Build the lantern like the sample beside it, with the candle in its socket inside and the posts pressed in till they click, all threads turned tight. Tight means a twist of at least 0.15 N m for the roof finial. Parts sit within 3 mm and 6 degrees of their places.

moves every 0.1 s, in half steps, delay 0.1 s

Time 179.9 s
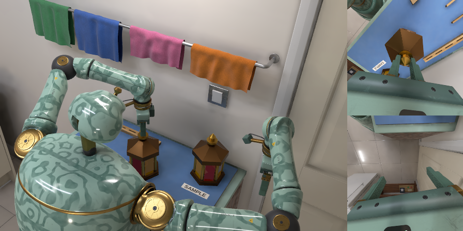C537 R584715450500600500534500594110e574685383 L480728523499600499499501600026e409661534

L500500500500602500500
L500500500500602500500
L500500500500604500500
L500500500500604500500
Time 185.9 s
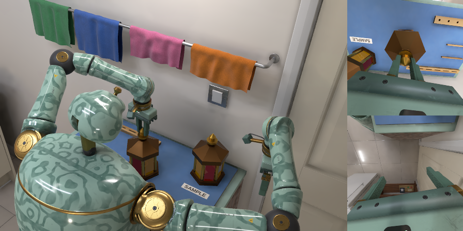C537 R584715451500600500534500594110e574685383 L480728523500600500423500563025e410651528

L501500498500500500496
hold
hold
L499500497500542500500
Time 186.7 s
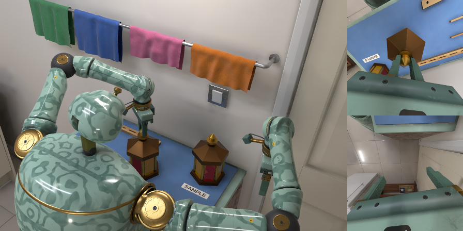C537 R584715450500600500534500594110e574685383 L480728523499600499470500595025e409657532

L501500498500604500500
L498500499500604500500
L498500499500604500500
L500500500500604500500
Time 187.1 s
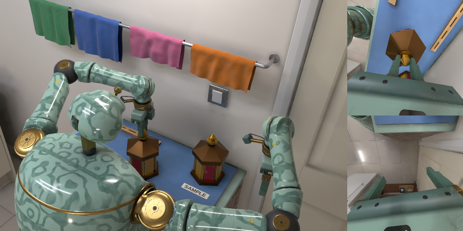C537 R584715450500600500534500594110e574685383 L480728523499600500545501590025e409666537

L500500500500602500500
L500500500500602500500
L498500499500604500500
L498500499500604500500
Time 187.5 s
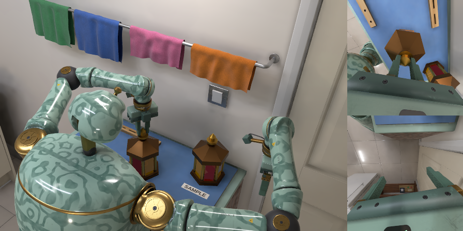C537 R584715450500600500534500594110e574685383 L480728523499600500594501534025e410675540

L501500498500604500500
L500500500500604500500
L498500499500602500500
L498500499500602500500
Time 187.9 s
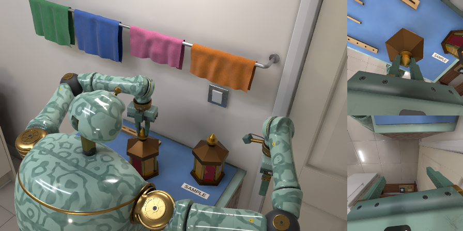C537 R584715450500600500534500594110e574685383 L480728523499600500591501460025e411684541

L501500498500604500500
L501500498500604500500
L501500498500602500500
L500500500500602500500e506510499
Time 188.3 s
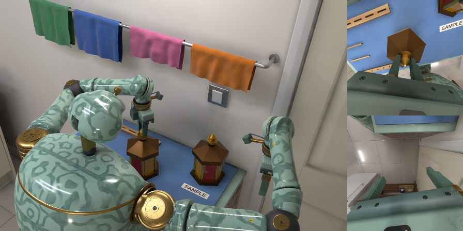C537 R584715450500600500534500594110e574685383 L480728523499600500539501408025e413692542

L500502500500604500500e500500500
L498502499500604500500e500500500
L500502500500596500500
L500500500500560500500
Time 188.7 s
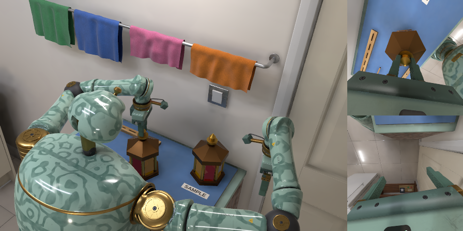C537 R584715450500600500534500594110e574685383 L480728523500600500473500404025e413693542

L499500497500522500500
hold
hold
L500500500500500500513
hold
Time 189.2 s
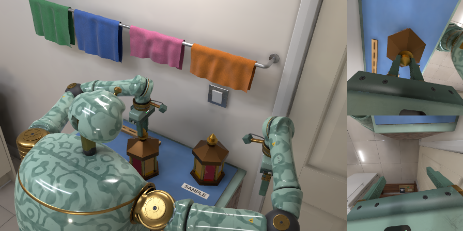C537 R584715451500600500534500594110e574685383 L480728523500600500449500414025e413695542

hold
hold
L498500499500494500500
L499500497500458500500
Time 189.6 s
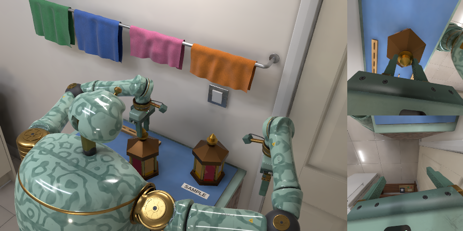C537 R584715450500600500534500594110e574685383 L480728523500600500449500414038e414696542

L499498497500420500500
L498498499500400500500
L499498502500396500500
L500498500500396500500
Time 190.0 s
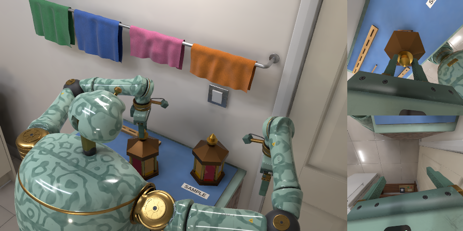C537 R584715450500600500534500594110e574685383 L480728523499600500494500400038e412690542

L500498500500398500500
L498498499500398500500
L498498499500396500500
L498500499501396498500
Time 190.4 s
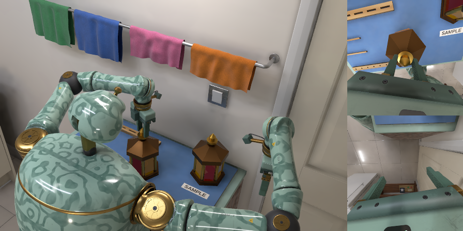C537 R584715450500600500534500594110e574685383 L480728523499600500565501424038e410680541

L499500497501398498500
L499498497500398500500
L500498500500396500500
L500498500500396500500
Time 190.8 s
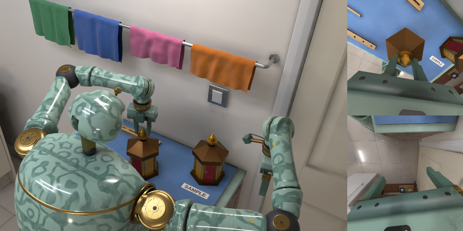C537 R584715450500600500534500594110e574685383 L480728523499600500599501490038e409672539

L499498497500398500500
L499498497500398500500
L500498500500398500500
L500498500500396500500e503456476
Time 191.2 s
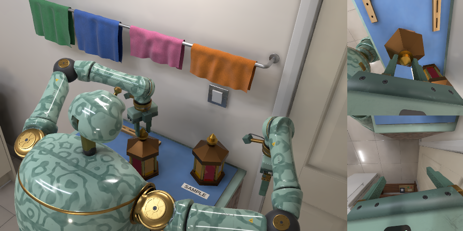C537 R584715450500600500534500594110e574685383 L480728523499600500579501561038e409663535

L498500499500396500500
L498498499500398500500
L498498499500398500500
L500498500500398500500e502478485
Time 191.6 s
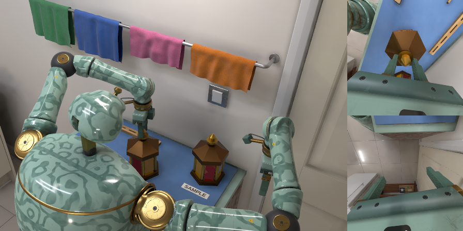C537 R584715450500600500534500594110e574685383 L480728523499600500515501599038e410655530

L501500498500398500500e500492496
L500500500501396498500e498498499
L498500499501404498500e496502502
L498498499500440500500
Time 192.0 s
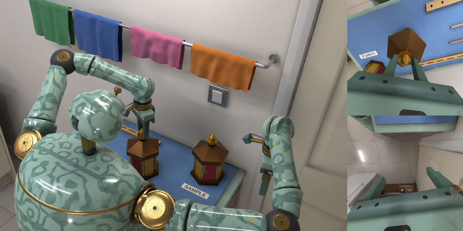C537 R584715450500600500534500594110e574684383 L480728523499600500443500582038e411651528

L500498500500478500500e500506504
L500500500500496500500
L498500499498500499484
hold
